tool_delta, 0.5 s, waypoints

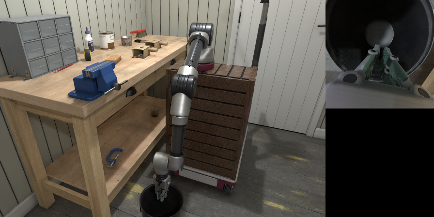R -7 1002 881, 0 100 1, -83 0 56, 11. Camera 1277, 0 47 89, 100 0 0

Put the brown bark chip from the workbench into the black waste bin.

R500501510500501500497
